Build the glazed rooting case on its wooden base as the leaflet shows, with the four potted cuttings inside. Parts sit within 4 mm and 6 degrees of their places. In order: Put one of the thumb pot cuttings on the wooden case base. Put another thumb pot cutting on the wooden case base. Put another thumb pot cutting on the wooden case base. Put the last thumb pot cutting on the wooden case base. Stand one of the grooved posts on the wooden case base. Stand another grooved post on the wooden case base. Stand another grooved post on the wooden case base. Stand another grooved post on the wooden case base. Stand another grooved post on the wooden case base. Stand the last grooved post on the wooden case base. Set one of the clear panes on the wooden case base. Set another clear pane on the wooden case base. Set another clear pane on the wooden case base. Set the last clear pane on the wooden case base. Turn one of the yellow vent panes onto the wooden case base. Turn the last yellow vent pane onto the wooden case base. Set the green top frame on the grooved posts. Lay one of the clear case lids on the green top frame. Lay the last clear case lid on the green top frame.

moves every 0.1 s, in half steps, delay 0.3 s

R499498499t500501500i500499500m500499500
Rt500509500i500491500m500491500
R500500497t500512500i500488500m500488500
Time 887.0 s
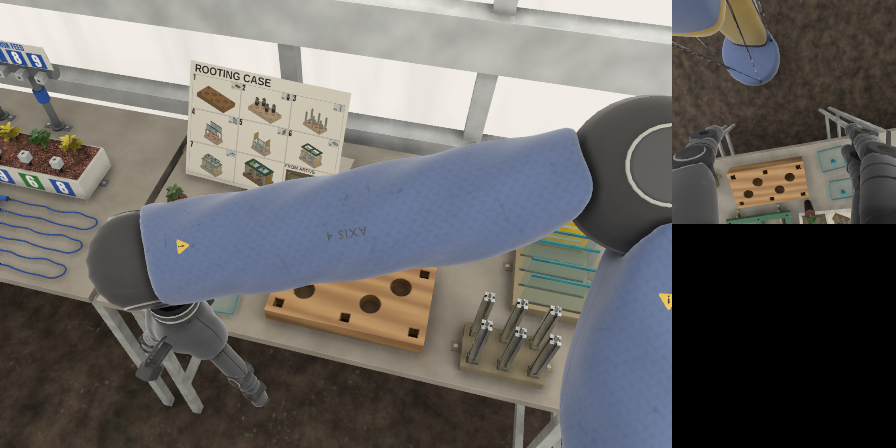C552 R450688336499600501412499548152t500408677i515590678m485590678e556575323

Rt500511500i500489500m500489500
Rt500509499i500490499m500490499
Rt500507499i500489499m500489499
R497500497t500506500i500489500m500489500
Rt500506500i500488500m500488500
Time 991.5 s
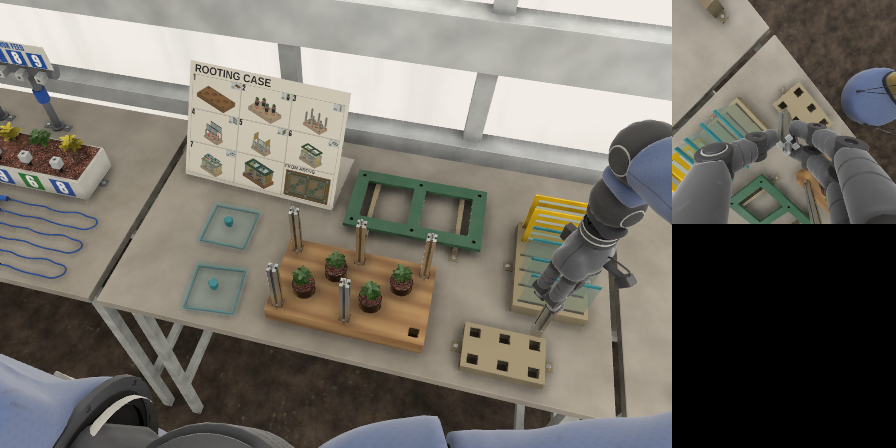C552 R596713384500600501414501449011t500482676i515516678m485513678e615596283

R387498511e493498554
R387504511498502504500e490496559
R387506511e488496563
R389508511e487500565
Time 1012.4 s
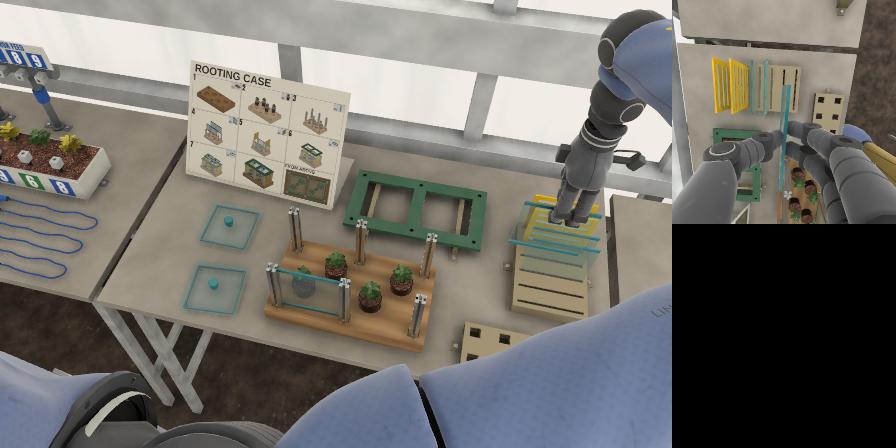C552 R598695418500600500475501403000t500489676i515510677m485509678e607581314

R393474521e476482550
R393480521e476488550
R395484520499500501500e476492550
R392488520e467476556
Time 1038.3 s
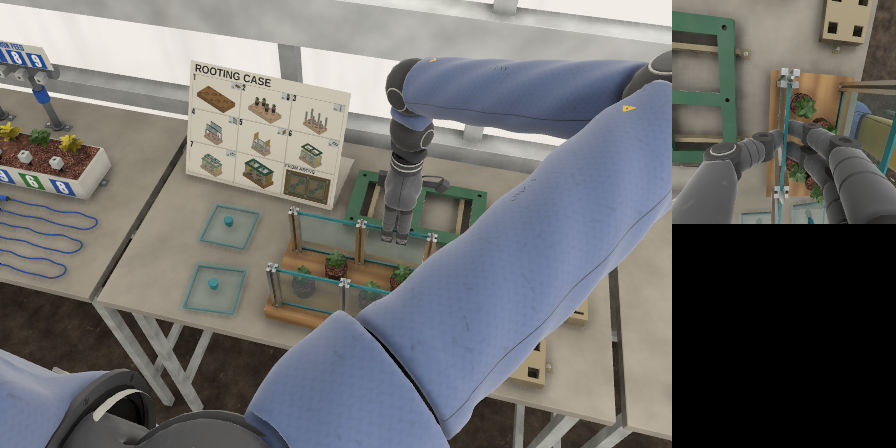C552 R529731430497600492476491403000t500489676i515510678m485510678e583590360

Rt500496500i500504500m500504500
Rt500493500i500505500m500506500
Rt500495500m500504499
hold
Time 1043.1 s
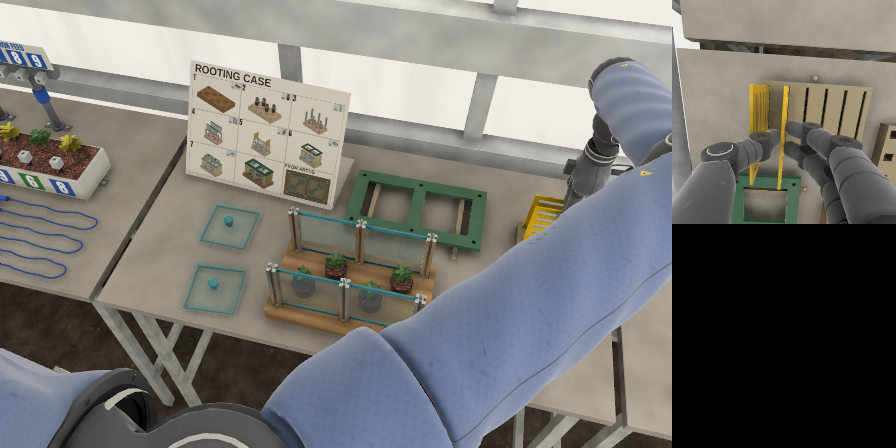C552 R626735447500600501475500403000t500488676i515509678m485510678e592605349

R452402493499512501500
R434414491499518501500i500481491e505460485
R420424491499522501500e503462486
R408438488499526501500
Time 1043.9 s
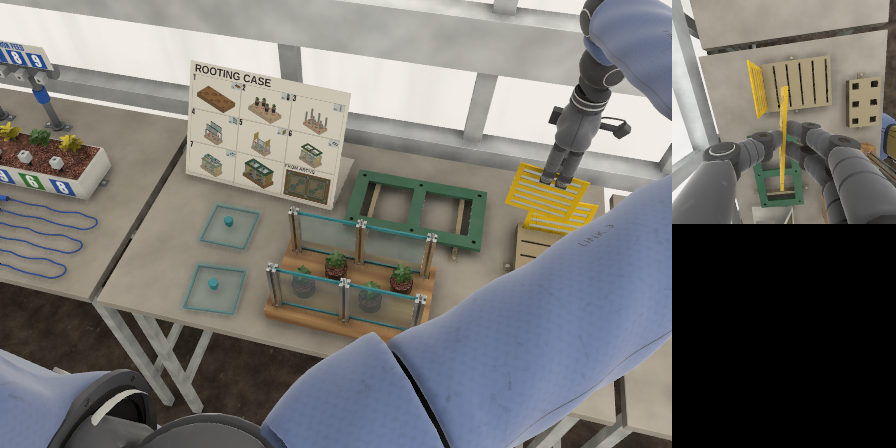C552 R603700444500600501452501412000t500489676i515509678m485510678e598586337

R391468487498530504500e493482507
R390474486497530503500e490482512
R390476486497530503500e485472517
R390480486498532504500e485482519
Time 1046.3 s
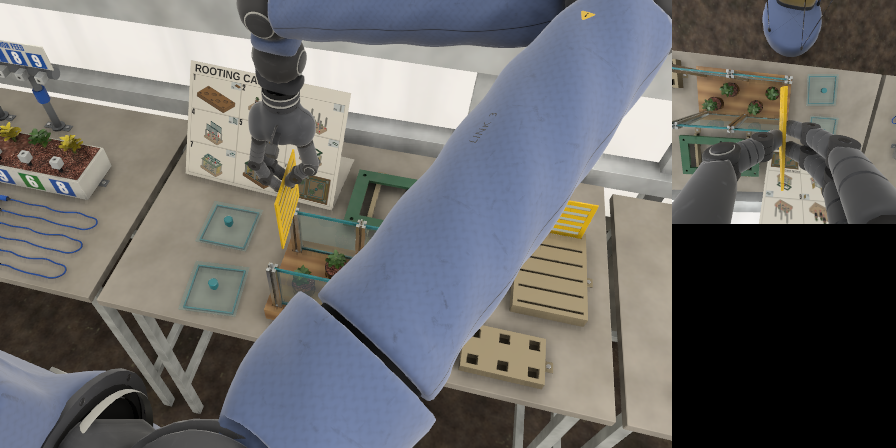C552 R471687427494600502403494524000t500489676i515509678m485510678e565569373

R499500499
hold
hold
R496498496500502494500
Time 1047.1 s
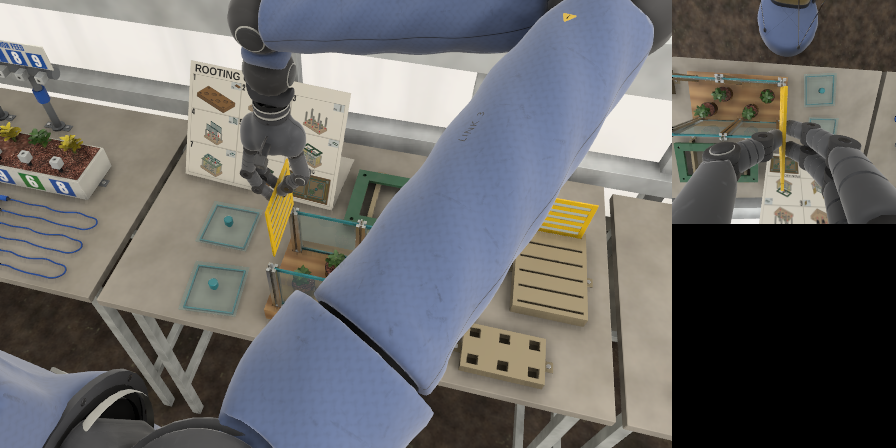C552 R470690426497600502404496527000t500489676i515509678m485510678e561569376

R499498496
hold
hold
R496506496499500501500
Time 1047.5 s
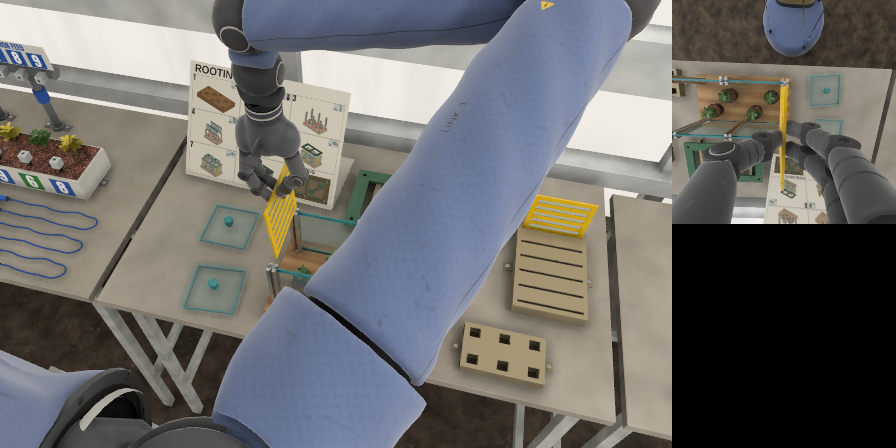C552 R470691426500600501404500527000t500489676i515509678m485510678e559568378

R496518496498500504500
R499524496
R499522496
R497516497
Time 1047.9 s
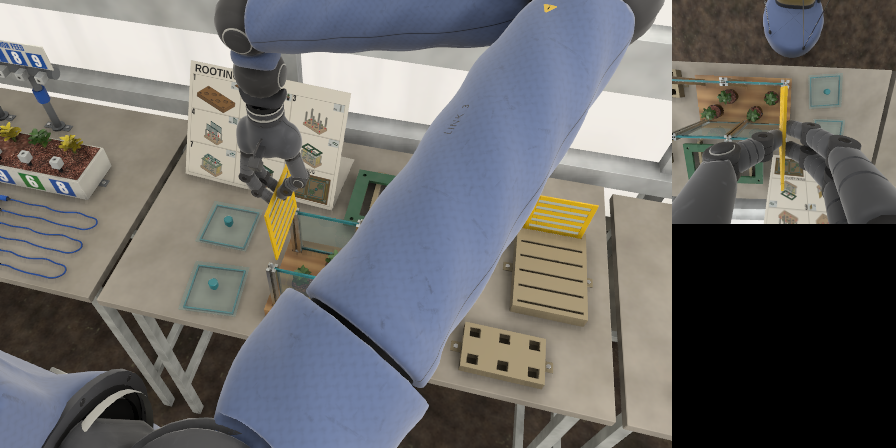C552 R470693425499600500404499528000t500489676i515509678m485510678e560570378

R496512498500500500500
hold
Rt500520490
hold
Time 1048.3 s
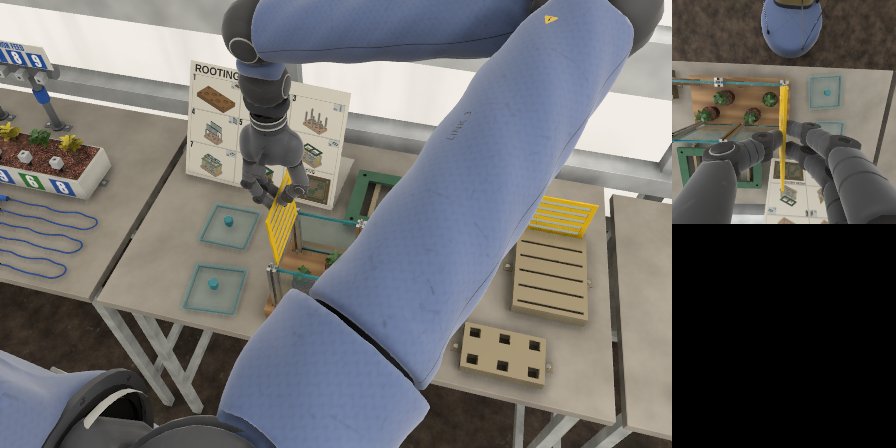C552 R470696425498600500404498528000t500489676i515509677m485510677e560573378

hold
R499496496
R497480497
R496472498e506484492
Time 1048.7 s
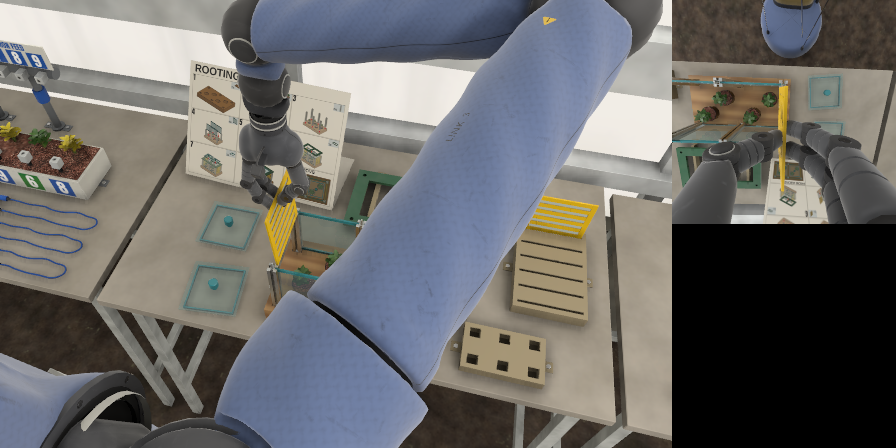C552 R470696425498600500404498528000t500489676i515509677m485510677e560573378

R496472498e506482492
R496482496e502490496
hold
hold
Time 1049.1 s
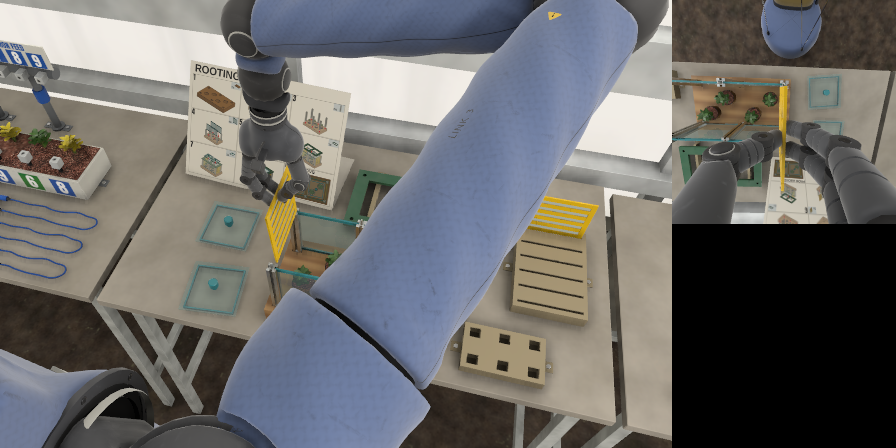C552 R470692425498600500404498528000t500489676i515509677m485510678e561570377

hold
hold
R497504500501502504500
R497510500501502507500
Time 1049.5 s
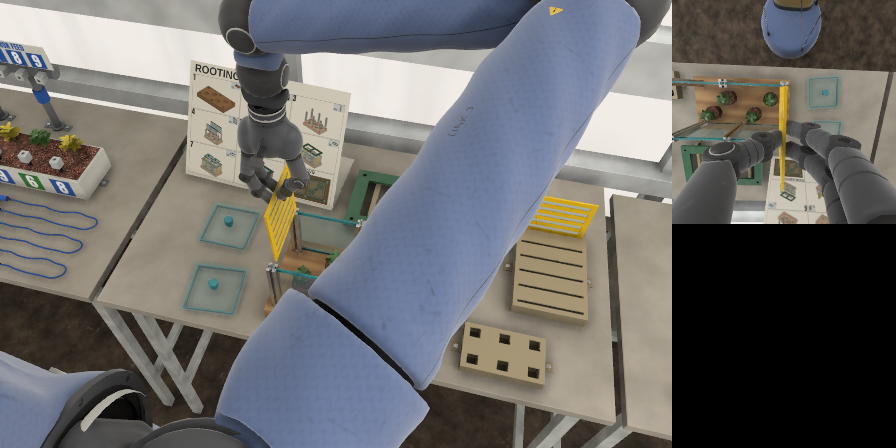C552 R470691425498600500404498528000t500489676i515509677m485510678e560569377

R499518499501500507500
R497520500501500504500
R496520498
R496514498501500501500
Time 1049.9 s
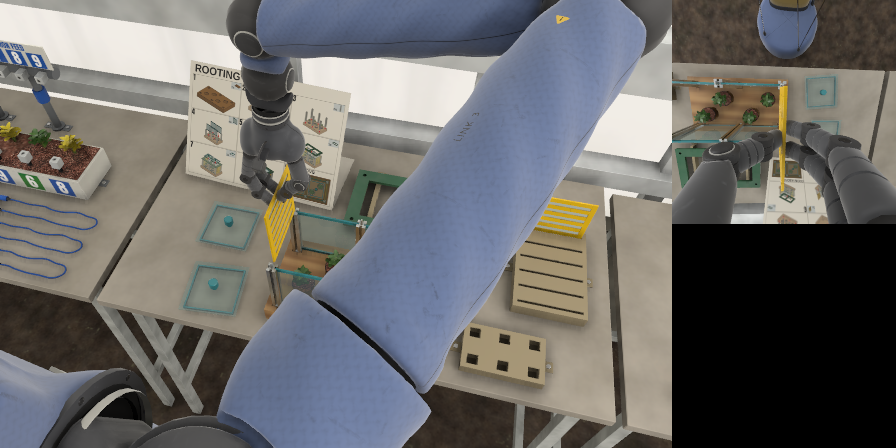C552 R470694425494600500404494528000t500489676i515509677m485510678e563573375

R496506498
hold
hold
R499516499
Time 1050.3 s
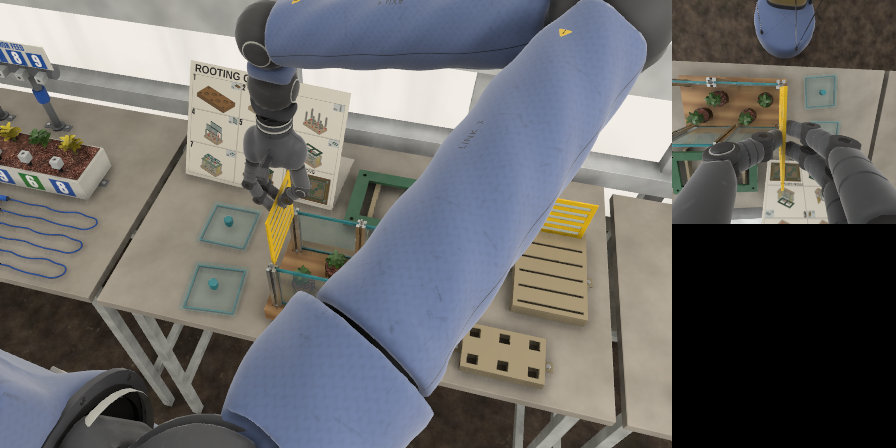C552 R470697425493600501404493528000t500489676i515509677m485510678e564576375

R497540500
R496566498e498540513
R496580498
R496586498
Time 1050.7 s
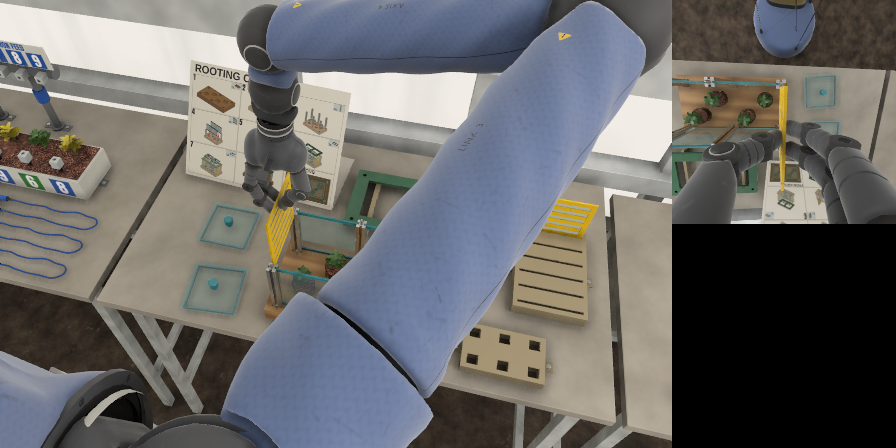C552 R470702425493600501404493528000t500489676i515509677m485510678e564579376

R499586499
R497572497e500550508
R497556497e500538506
R497538497t500520491i500480490m500482491e498526504
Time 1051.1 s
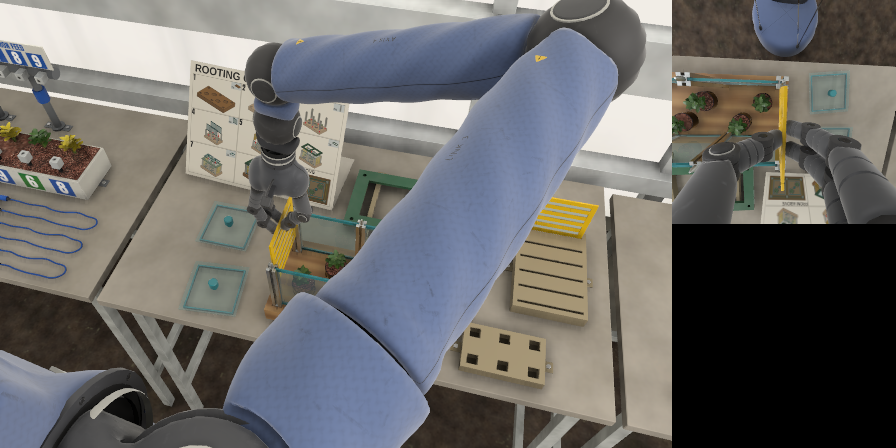C552 R470720426493600500404493528000t500489676i515509677m485510678e563591380

R497524497t500515494i500484493m500486494
R497508500t500505498i500495498m500495498
R497504497t500499500i500501500m500501500
Rt500498500i500502500m500502500
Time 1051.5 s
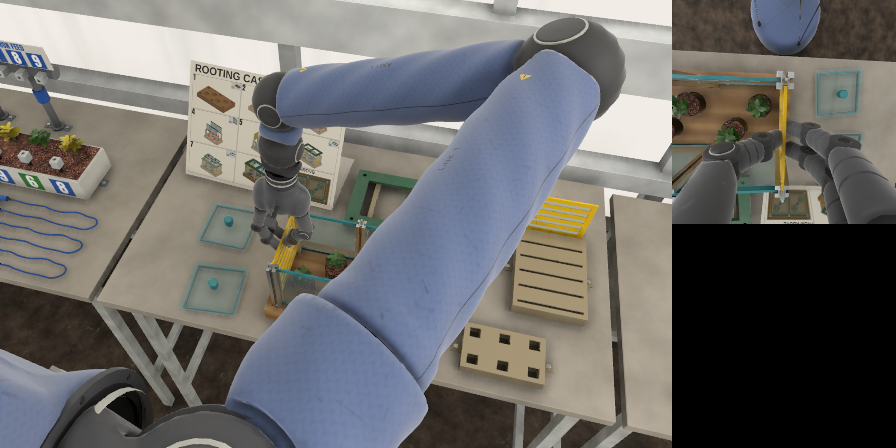C552 R470730425493600501404493528000t500489676i515508677m485510678e562596382

Rt500497500i500503500m500503500
Rt500496500i500504500m500504500
R497498500t500495500i500506500m500505500
hold
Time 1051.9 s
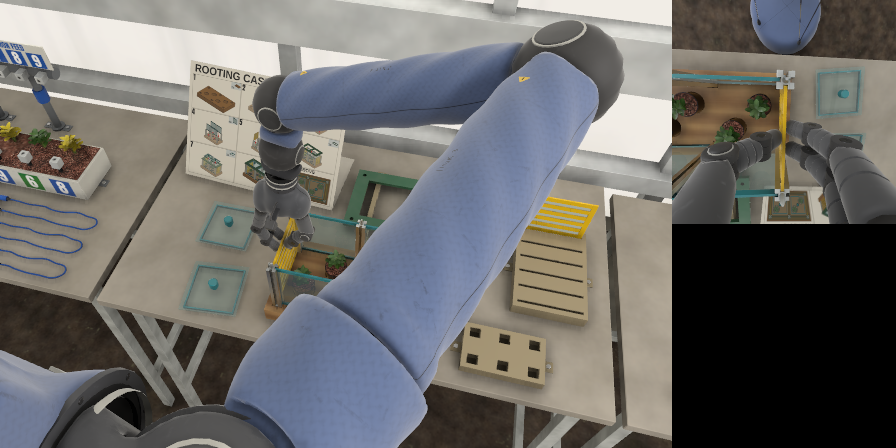C552 R470731425493600501404493528003t500486676i515511678m485512678e562597382

Rt500498500m500503500
R497480497
R499458499i500501500
R506430500500502500500
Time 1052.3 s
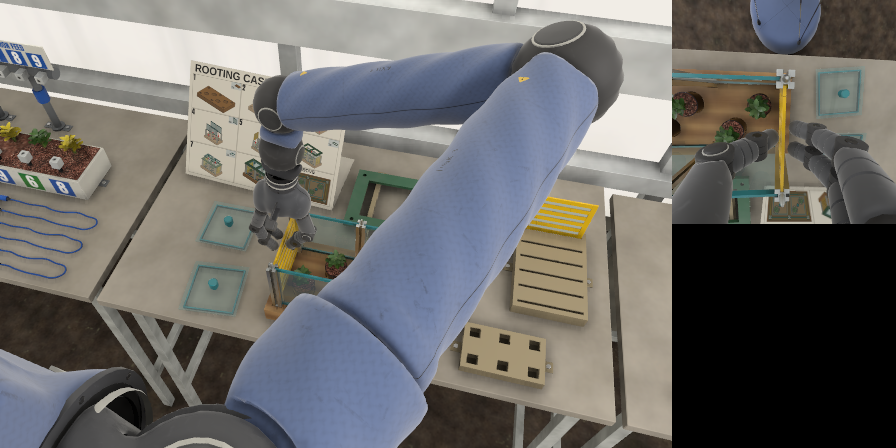C552 R470731426493600501404493528013t500481677i515516678m485517678e562597382

R516408502499506499500e519444476
R542410507499512499500e528444465
R570428513499520499500e547460450
R591452518497526500500e552474445
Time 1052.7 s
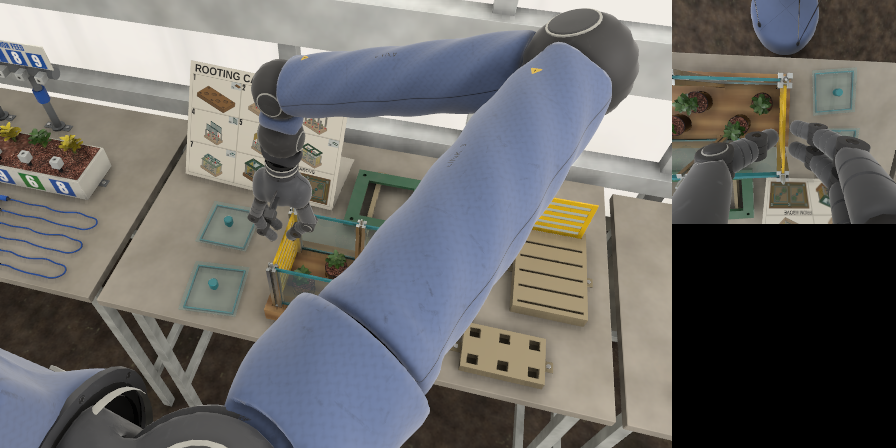C552 R472717426493600501405493530014t500481677i515517678m485517678e564588378

R603470518496530498500
R607482520497530497500
R604488520497530497500
R604494520499530499500e539506454
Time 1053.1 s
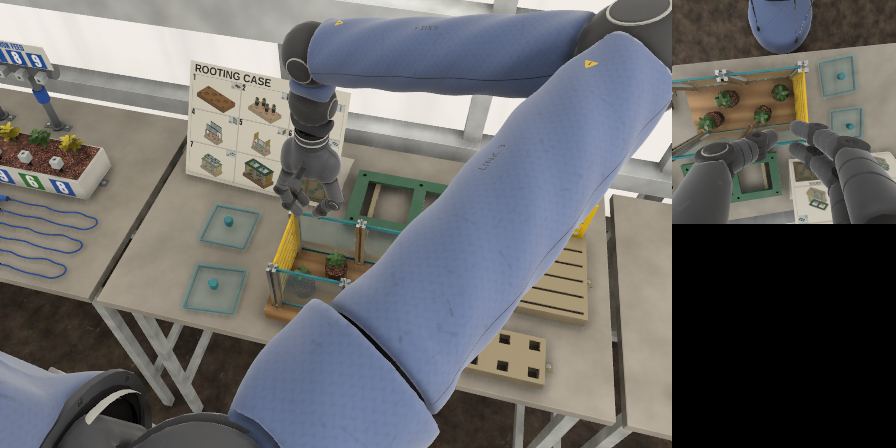C552 R490706429493600501412494547014t500481677i515517678m485517678e575581367

R604500520499530499500e536508457
R606502518499530496500e532510461
R608506518499530496500e528512465
R607506520500530497500e525512468
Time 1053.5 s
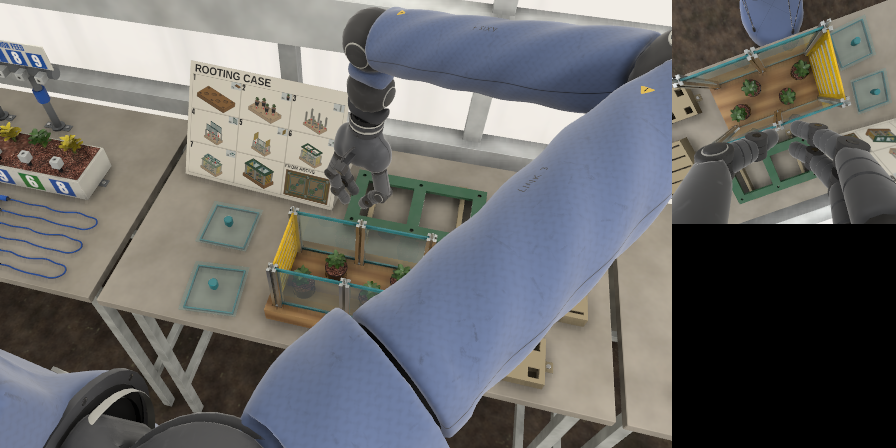C552 R514705434494600500425495565014t500481677i515517678m485517678e584582357

R607506520500532497500e523512469
R606506518500532497500e518516478
R606506518499530496500e516514479
R604506520499530496500e510514488
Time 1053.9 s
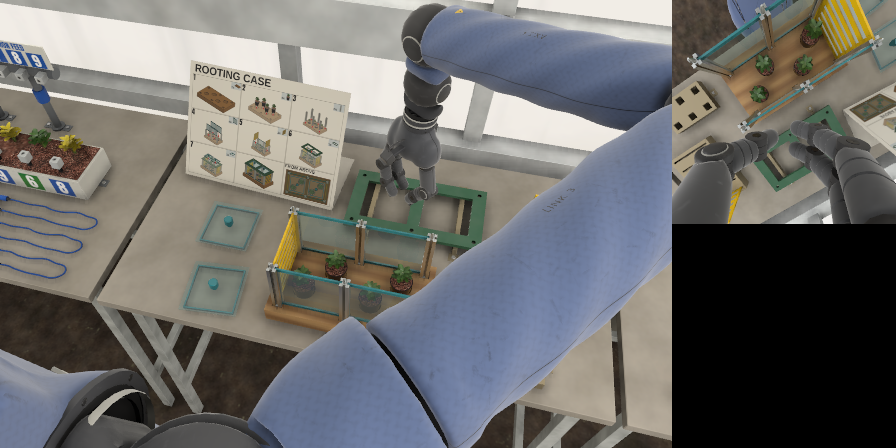C552 R538707439495600500442497581014t500481677i515517678m485517678e590584349

R606508518500530497500e507518493
R607508520500530497500e507518493
R606508518500530497500e503520500
R606510518500530497500e500522506
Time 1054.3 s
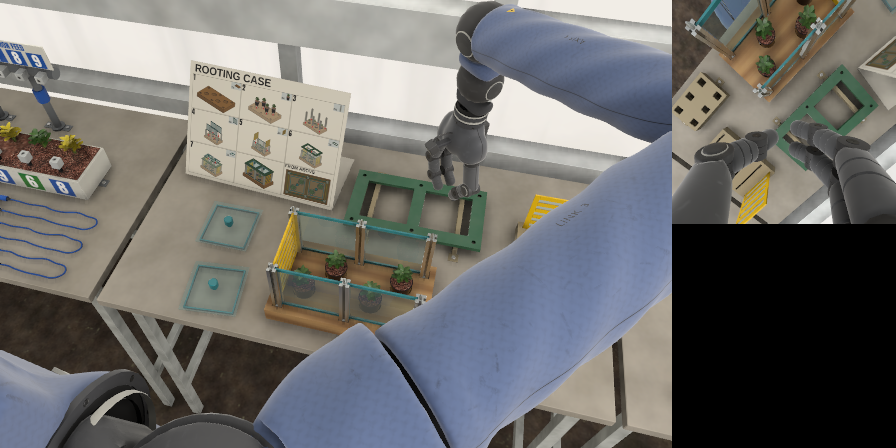C552 R562709444496600500462498592014t500481677i515517678m485517678e593587345

R604510520502530496500e495520513
R604510520500530494500
R604514520500530494500
R604516520500530497500
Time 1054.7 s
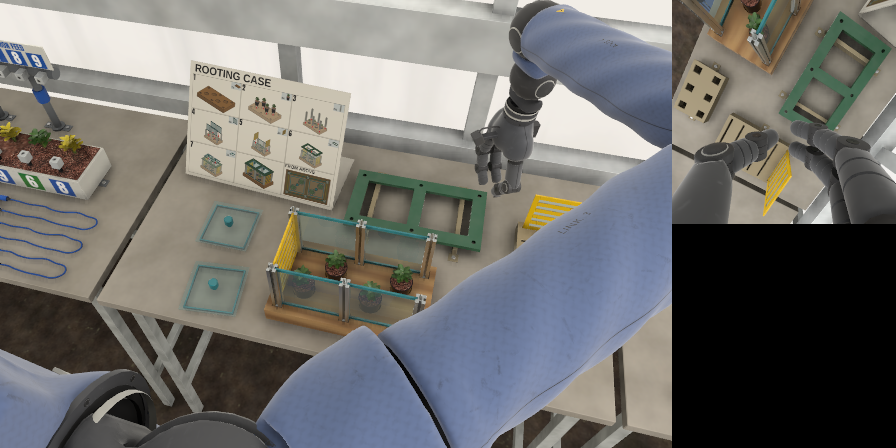C552 R585712448497600500483499599014t500481677i515517678m485517678e594590345

R604518520500530497500
R600522518502528496500
R594528518502528496500e466542554
R579534513502524496500e459548556
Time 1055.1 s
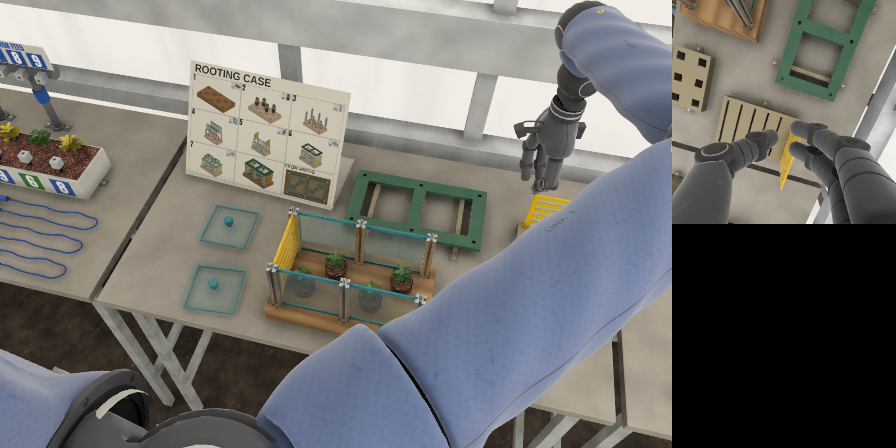C552 R609716453498600500506501600014t500481677i515517678m485517678e591596350

R559536513502516496500
R532534508502510496500
R510526502
R496514498
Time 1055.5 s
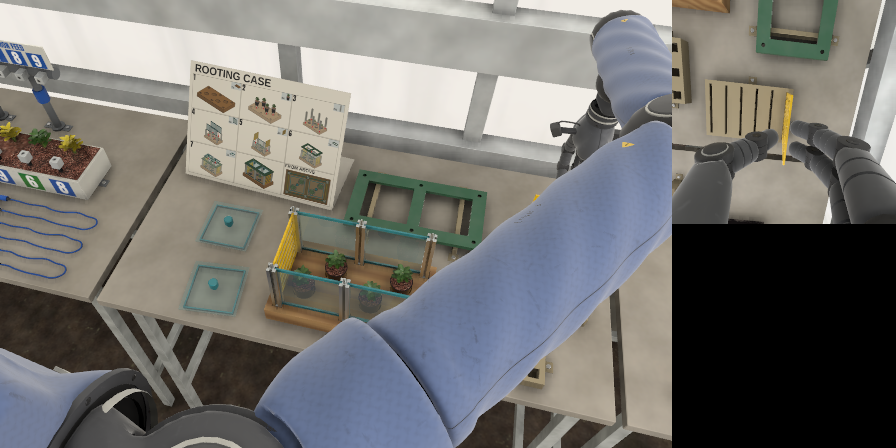C552 R627724457499600500523500597014t500481677i515517678m485517678e585604360

hold
hold
hold
R492512497
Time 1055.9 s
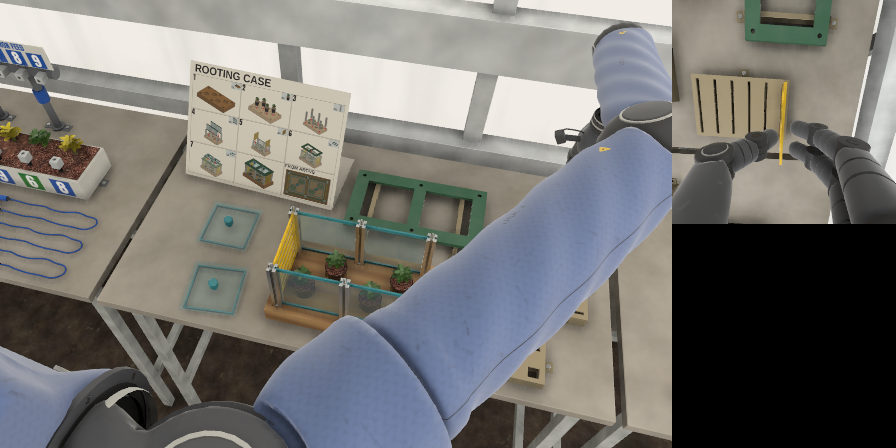C552 R629728457500600500525500597014t500481677i515517678m485517678e583608361

R489530497500502500500
R490540496
R494540497t500504500i500496500m500496500
R496530496t500505500m500495500
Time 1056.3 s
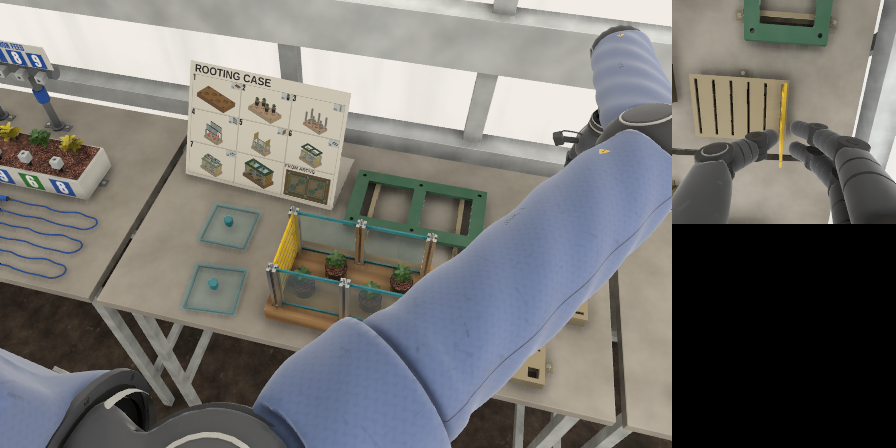C552 R628732457500600500526500597014t500481677i515517678m485517678e583610361

R496518496t500505500i500495500
Rt500505500i500495500m500495500
R496498496t500505500i500495500m500495500
Rt500505500i500495500m500495500
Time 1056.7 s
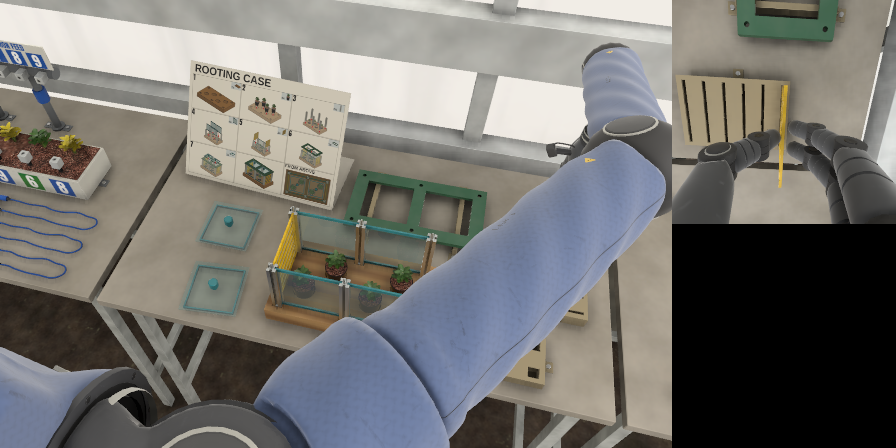C552 R628739457500600500526500597006t500486677i515514678m485513678e582615363

Rt500504498i500497499m500497499
Rt500513493i500491495m500491495
Rt500521489i500484492m500484492
Rt500523487i500483491m500482491
R494496494t500522488i500482492
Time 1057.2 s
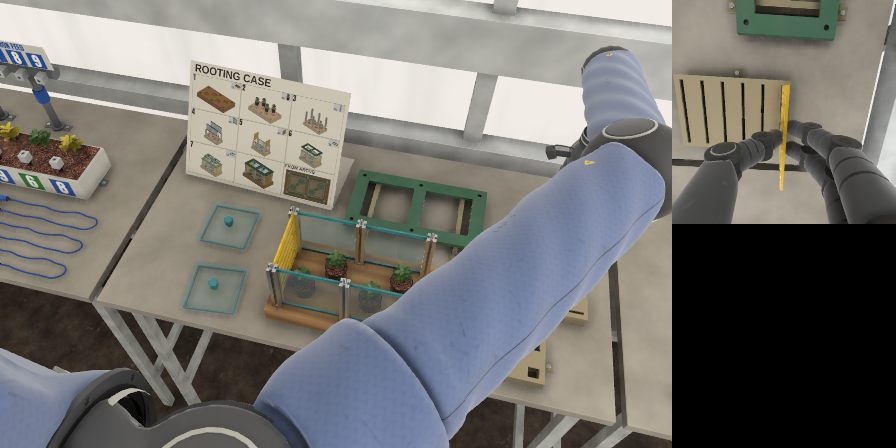C552 R628739457500600501526499597000t500488677i515511679m485511679e582615363

hold
hold
hold
R496472498
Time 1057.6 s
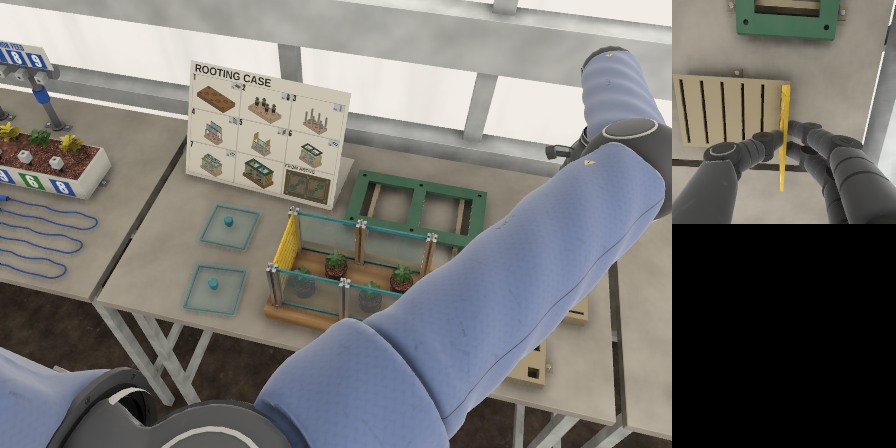C552 R628740457500600501526499597000t500490676i515510677m485510678e582615362

R494448497
R494418494
R492400491500498500500e504446496
R482390487500490500500
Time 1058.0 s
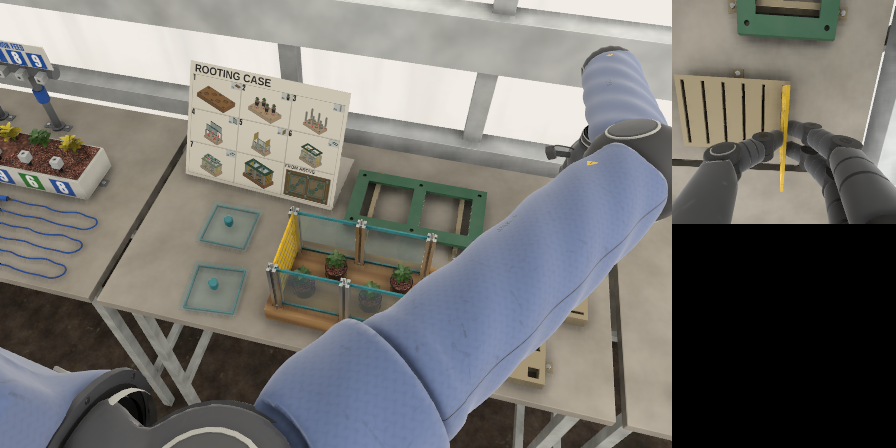C552 R628736457500600501526499597000t500490676i515510677m485510678e583612361

R467392479499484501500
R448406469499476501500
R434420463499468501500
R429436457497464503500e518454461
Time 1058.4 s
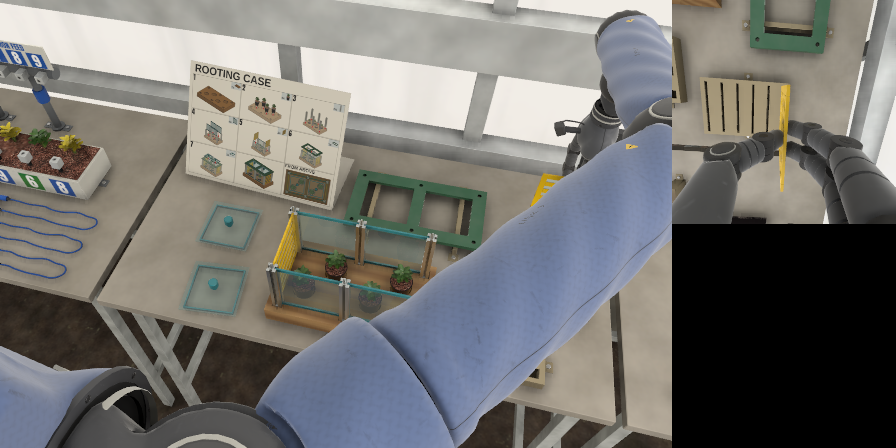C552 R625716455500600501521499598000t500490676i515510677m485510678e589596353

R426448457497464503500e515464464
R423460457498462504500e515472464
R423470457498462504500
R425474456500462503500
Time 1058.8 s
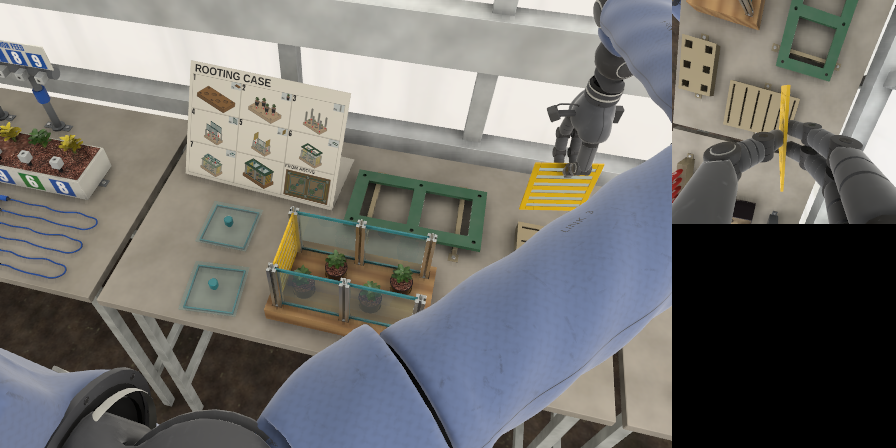C552 R612700448500600501498499600000t500490676i515510677m485510678e596585340

R423476457500462503500
R425478456498462504500
R423480457498462504500e508486476
R425480458500462503500
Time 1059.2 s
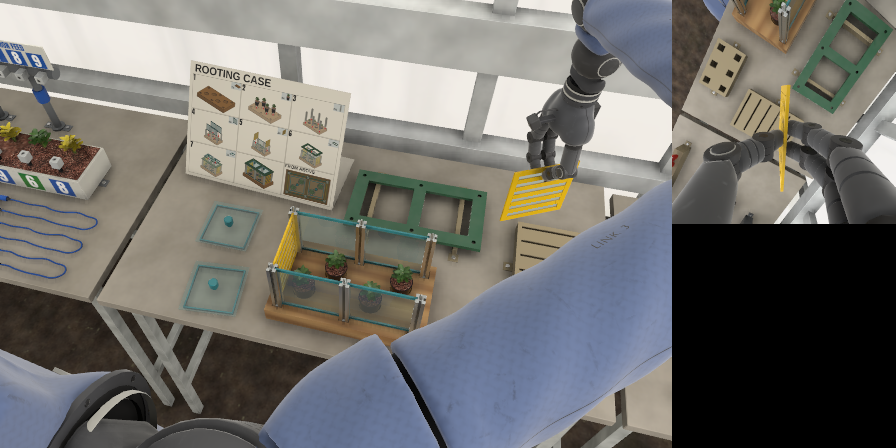C552 R597694438499600502470498595000t500490676i515510677m485510678e600580330

R423480457500462503500
R423480457500462503500
R425480456500462503500
R426482457500462503500e503490486
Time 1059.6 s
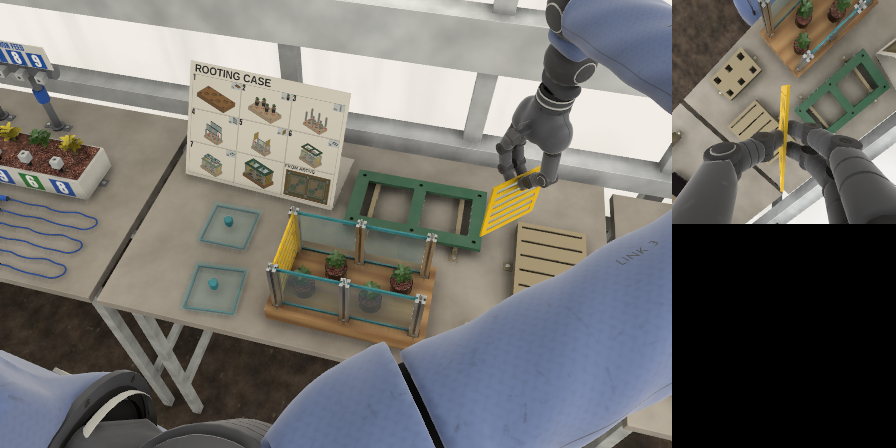C552 R581690429497600502445497583000t500490676i515510677m485510678e602577324

R425482458500462503500e502486487
R423484457500462503500
R423488457500462503500
R428492458500464503500
